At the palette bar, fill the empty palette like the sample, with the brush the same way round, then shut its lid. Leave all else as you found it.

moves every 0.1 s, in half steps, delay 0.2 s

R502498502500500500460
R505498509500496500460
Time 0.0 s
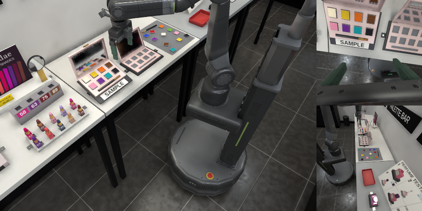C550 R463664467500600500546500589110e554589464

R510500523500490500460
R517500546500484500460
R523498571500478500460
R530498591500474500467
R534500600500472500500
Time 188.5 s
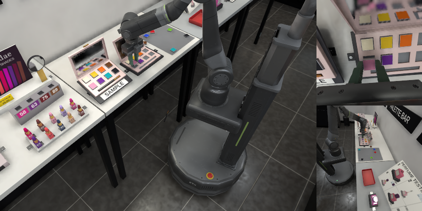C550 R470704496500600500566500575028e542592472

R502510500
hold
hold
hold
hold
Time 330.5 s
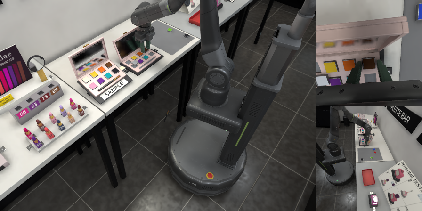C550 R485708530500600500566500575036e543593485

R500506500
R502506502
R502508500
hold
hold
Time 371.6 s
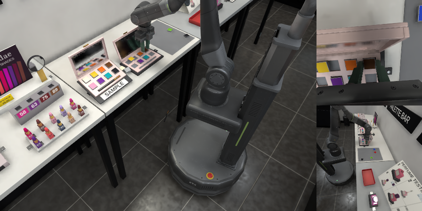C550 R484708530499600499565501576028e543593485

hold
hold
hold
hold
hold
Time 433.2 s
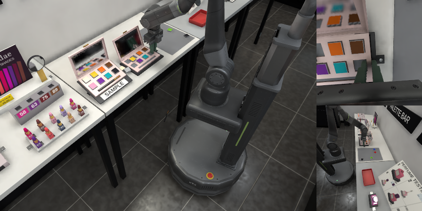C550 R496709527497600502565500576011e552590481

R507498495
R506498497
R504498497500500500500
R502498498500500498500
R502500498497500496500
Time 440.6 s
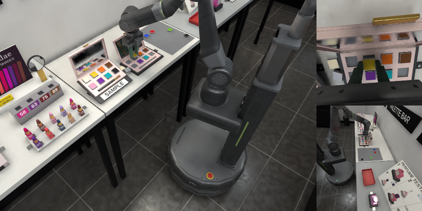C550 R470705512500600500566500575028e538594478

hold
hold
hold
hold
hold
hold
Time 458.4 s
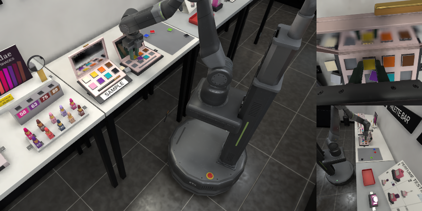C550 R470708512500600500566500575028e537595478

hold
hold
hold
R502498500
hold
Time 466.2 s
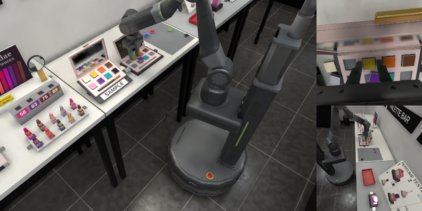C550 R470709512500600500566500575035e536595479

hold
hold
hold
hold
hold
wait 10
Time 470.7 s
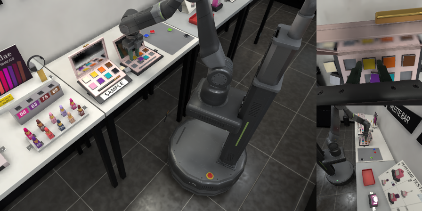C550 R470709512500600500566500575035e536595479

hold
hold
hold
hold
hold
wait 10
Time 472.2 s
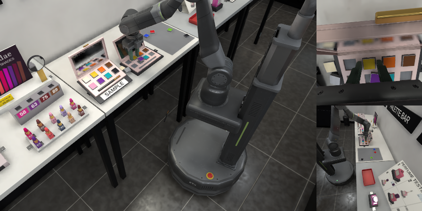C550 R470709512500600500566500575035e536595479

hold
hold
hold
hold
hold
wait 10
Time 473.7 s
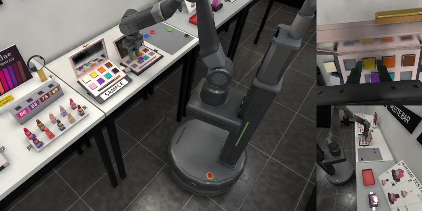C550 R470709512500600500566500575035e536595479

hold
hold
hold
hold
hold
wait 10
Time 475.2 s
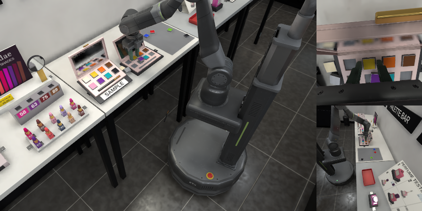C550 R470709512500600500566500575035e536595479

hold
hold
hold
hold
hold
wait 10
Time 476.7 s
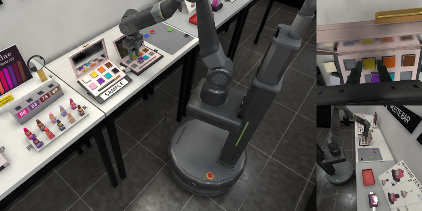C550 R470709512500600500566500575035e536595479

hold
hold
hold
hold
hold
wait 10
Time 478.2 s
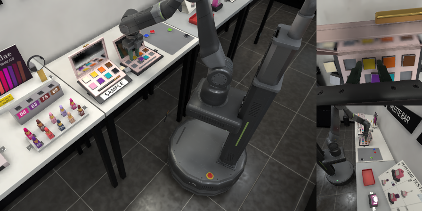C550 R470709512500600500566500575035e536595479

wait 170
R502500500500500500491
hold
hold
hold
hold
hold
hold
hold
R500500500502500500507
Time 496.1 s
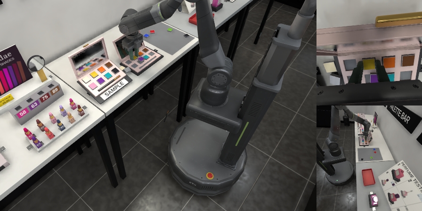C550 R470708512501600500566499575028e536595479

R500500500500500500500
R502498500500500500500
hold
R504498499494500503500
R502498502500502500507
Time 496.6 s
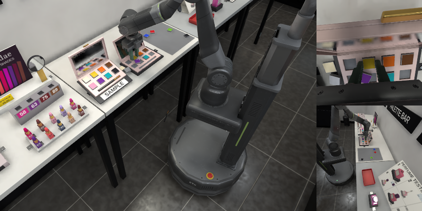C550 R470708512503600502566496575028e536595479

hold
hold
hold
hold
hold
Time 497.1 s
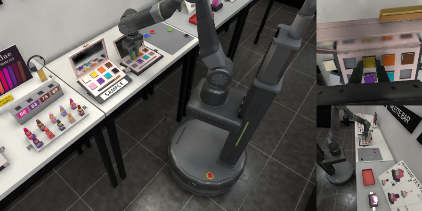C550 R470708512502600501566498575029e536595478

R500500500500500502500
hold
R502498498
hold
hold
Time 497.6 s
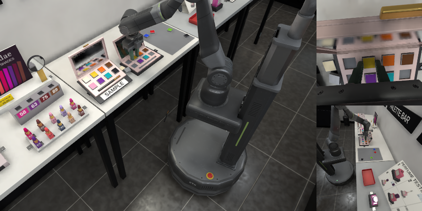C550 R470708512502600501566498575029e537595479

hold
hold
hold
hold
hold
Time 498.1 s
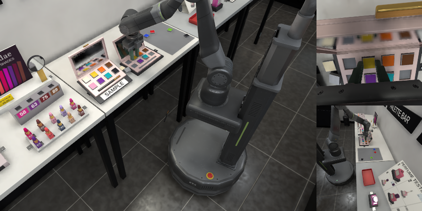C550 R470708512502600500565499576029e536595479

hold
hold
hold
hold
hold
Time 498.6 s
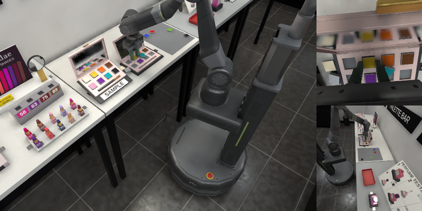C550 R471708512503600501566497575029e536595478

hold
hold
hold
hold
hold
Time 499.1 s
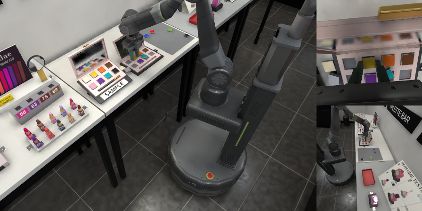C550 R470708512503600499565499576029e536595479

hold
hold
hold
hold
hold
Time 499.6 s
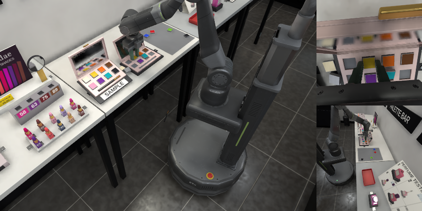C550 R470708512502600501565498576029e536595478

hold
hold
hold
hold
hold
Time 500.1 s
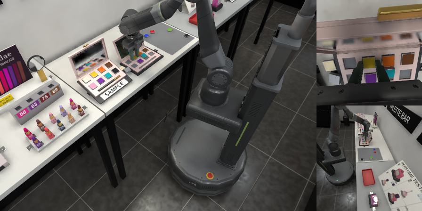C550 R470708512503600501565497576029e536595479

hold
hold
hold
hold
hold
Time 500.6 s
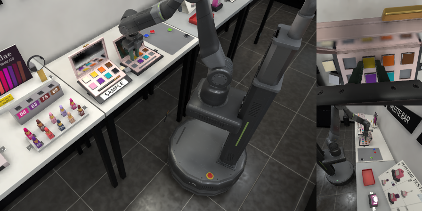C550 R470709512501600502565498576029e536595478

hold
hold
hold
hold
hold
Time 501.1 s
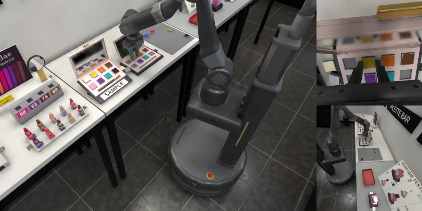C550 R470708512501600502566497575029e536595478

hold
hold
hold
hold
hold
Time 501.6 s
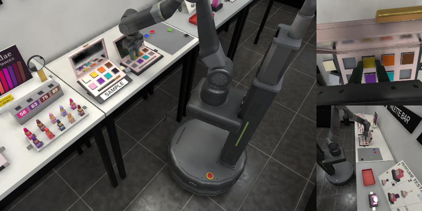C550 R470708512504600500566498575029e536595479

hold
hold
hold
hold
hold
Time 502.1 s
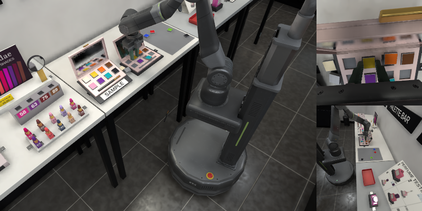C550 R470708512503600501565498576029e536595479

hold
hold
hold
hold
hold
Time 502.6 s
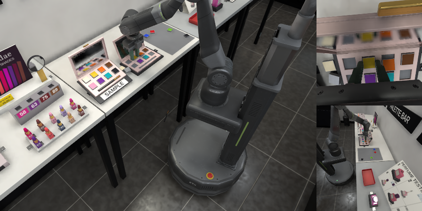C550 R470709512501600501566499575029e536595478

hold
hold
hold
hold
hold
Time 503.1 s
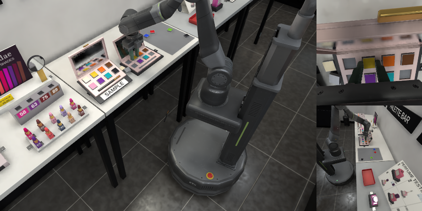C550 R470708512502600501565498576029e536595479

hold
hold
hold
hold
hold
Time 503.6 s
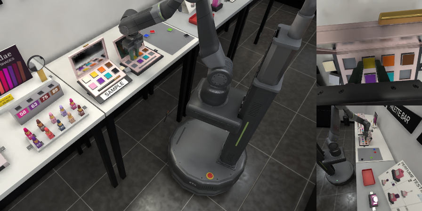C550 R470708512503600500565498576029e536595479

hold
hold
hold
hold
hold
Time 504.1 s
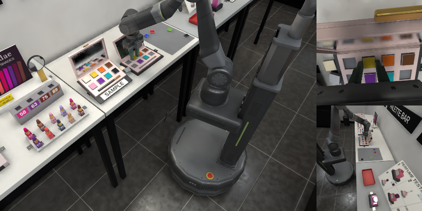C550 R470708512501600500566499576029e536595479

hold
hold
hold
hold
hold
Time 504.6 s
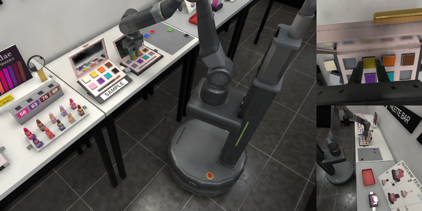C550 R470708512500600501565499576029e536595479

hold
hold
hold
hold
hold
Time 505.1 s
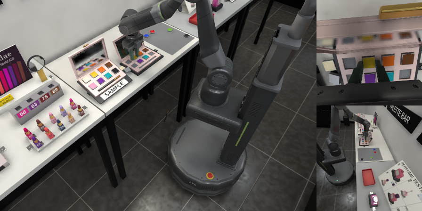C550 R470708512504600500566498576029e535596479

hold
hold
R500500500500500502500
hold
hold
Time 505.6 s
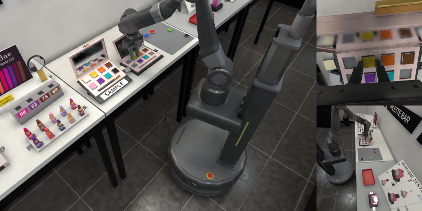C550 R470708511503600499565499576029e536595479

hold
R502498500
hold
hold
R502498498500500500500
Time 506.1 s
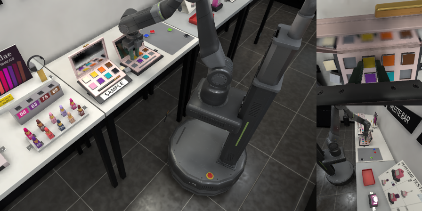C550 R470708512503600498566500575029e536595479

hold
hold
hold
hold
hold
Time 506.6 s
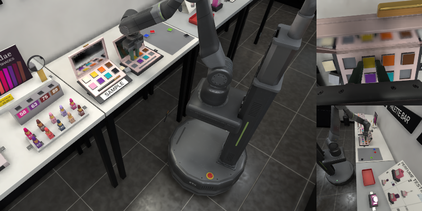C550 R471708511503600500565498576028e536595479

hold
hold
hold
R500498502
hold
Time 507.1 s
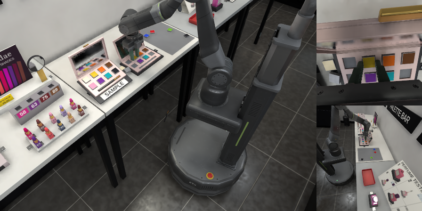C550 R471708511503600499566499575029e536595478

hold
hold
hold
hold
hold
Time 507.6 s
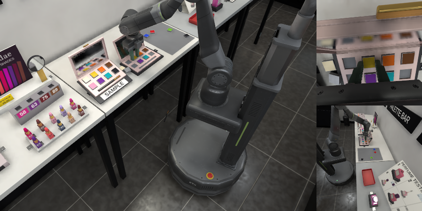C550 R471708511503600498566499576029e536595479

hold
hold
hold
hold
hold
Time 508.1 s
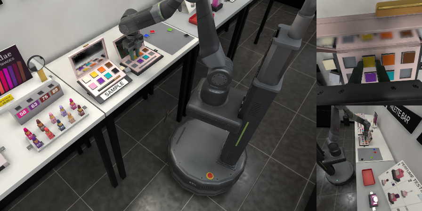C550 R470708511502600499566499575029e536595479

hold
hold
hold
hold
hold
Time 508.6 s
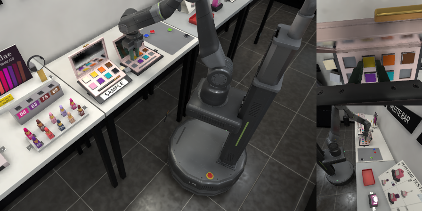C550 R470708511503600498566499575029e536595479

hold
hold
hold
hold
hold
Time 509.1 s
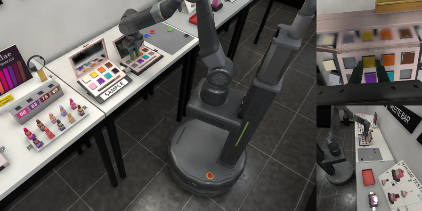C550 R470708512501600500565499576029e536595479

hold
hold
hold
hold
hold
